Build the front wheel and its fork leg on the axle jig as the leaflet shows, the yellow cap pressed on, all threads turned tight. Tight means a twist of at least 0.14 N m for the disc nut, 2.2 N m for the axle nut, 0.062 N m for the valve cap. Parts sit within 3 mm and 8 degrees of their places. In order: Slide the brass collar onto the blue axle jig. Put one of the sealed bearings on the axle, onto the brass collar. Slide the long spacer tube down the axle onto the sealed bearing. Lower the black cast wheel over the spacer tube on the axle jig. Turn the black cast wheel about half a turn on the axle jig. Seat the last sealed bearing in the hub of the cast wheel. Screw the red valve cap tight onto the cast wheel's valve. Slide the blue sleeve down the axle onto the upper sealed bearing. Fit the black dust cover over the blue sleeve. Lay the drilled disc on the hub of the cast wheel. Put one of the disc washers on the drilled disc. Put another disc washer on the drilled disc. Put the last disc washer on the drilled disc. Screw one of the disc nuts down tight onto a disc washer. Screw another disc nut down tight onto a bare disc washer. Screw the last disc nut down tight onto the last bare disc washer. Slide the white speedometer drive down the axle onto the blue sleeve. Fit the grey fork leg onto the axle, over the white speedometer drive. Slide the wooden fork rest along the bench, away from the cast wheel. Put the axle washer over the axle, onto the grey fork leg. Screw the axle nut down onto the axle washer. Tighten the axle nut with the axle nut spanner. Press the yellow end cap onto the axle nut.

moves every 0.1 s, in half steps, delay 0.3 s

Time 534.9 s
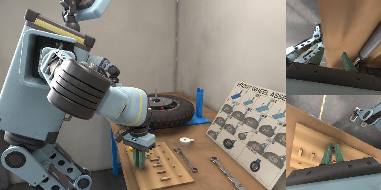C514 R495609417500600500420500560012e469523351 L450598586503591459600500507057e379518627

R501490506500496500500
R504480516500490500500
R511468537500474500500e533492519
R519460560500460500500e558488537
R524458578498450501500e573494552
R524458587498444501500e578492561
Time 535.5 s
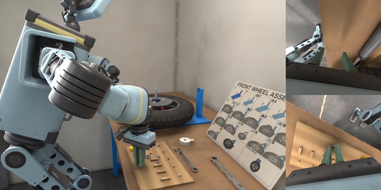C514 R495607418500600500418500558012e470522352 L450598586503591459600500507057e379518627

R525460589500442500500
R526460591500440500500
R526458591500440500500
R526460591502442499500
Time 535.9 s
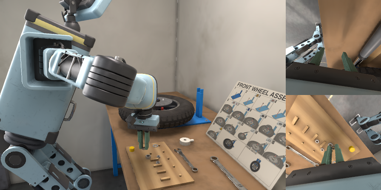C514 R499598434500600499403500524012e484520362 L450598586503591459600500507057e379518627

R525460589502442499500
R526458588500442500500e545476585
R526460588500442500500e539474586
R526462591500440500500e533478582
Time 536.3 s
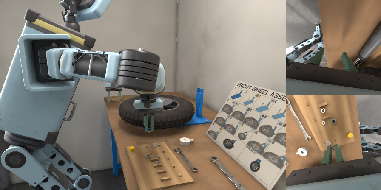C514 R505589454500600499402500479012e499517379 L450598586502591459600500507057e379518627

R526468591500440500500e527484585
R527472592502440499500e522488588
R528480594502438499500
R528484596500436500500
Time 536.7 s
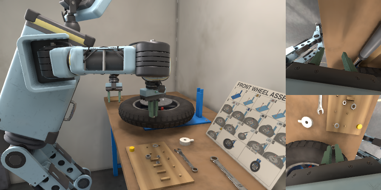C514 R510580474500600499422499438012e507512398 L450598586502591459600500507057e379518627

R528486596500436500500
R528488596502436499500
R528488596502434499500
R528488594501436497500e486498598
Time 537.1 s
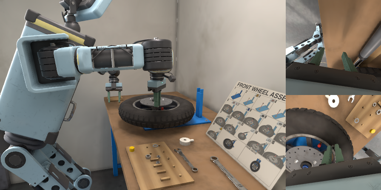C514 R516575495500600499459499409012e511511419 L450598586502591459600500507057e379518627

R528488591501438497500e479496597
R526488583501442497500e475500593
R520492562502458499500
R514496538502474499500
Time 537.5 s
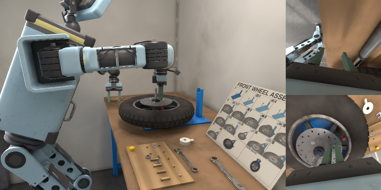C514 R522572517500600499507499400012e509511441 L450598586502591459600500507057e379518627

R508498519502486499500
hold
hold
hold
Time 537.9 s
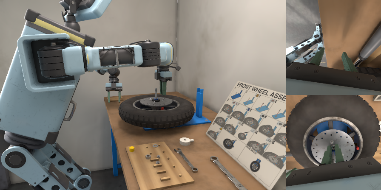C514 R526570531500600499539499408012e504512457 L450598586502591459600500507057e379518627

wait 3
R500504500498500501500
R500508500
R500516500
R500520500
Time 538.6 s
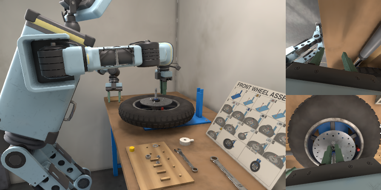C514 R526570532500600500541500409012e504512457 L450598586502591459600500507057e379518627

R500520500498500501500
R500516500
R500514500
R499512498
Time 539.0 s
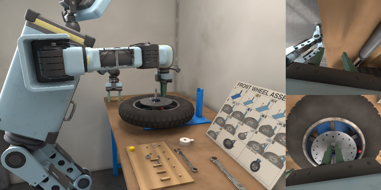C514 R526574532500600499541499409012e504514458 L450598586502591459600500507057e379518627

R499510498
R500506500
hold
hold
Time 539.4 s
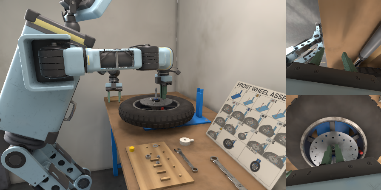C514 R526577532500600499541499409012e503516459 L450598586502591459600500507057e379518627

R500504500500544500500
R500504500500586500500e500496500
R498504501500600500500
R499504503500604500500
R499504503501604502500e501498502
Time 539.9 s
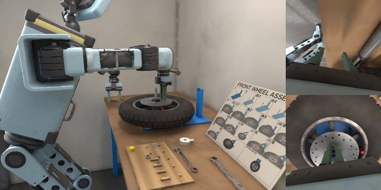C514 R526577532500600499529499404012e503516459 L450598586503591459600500507057e379518627

R499504503501604502500
R502504504500602500500
R502502504500602500500e499498503
R502502504500604500500
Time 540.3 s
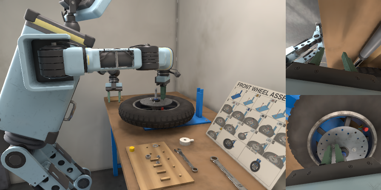C514 R526577532499600499454499411012e504515459 L450598586502591459600500507057e379518627

R502502504500604500500
R504502503500604500500e498494501
R504502503502604499500
R504502503502602499500
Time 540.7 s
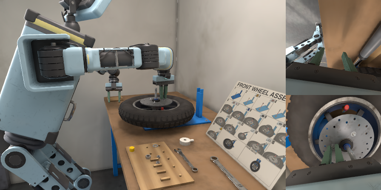C514 R526577532500600500405500469012e503515459 L450598586503591459600500507057e379518627

R504502503500604500500e499496503
R505502502500604500500
R505502502502604499500
R505502502502604499500e500492500
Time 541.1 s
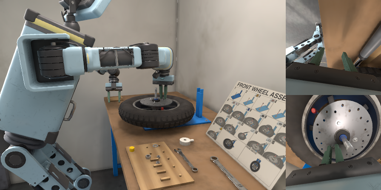C514 R526577532500600500411500545012e504514459 L450598586503591459600500507057e379518627

R504502500502604499500
R504502500501604497500
R504502500499604498500
R504502500500604500500e497490504
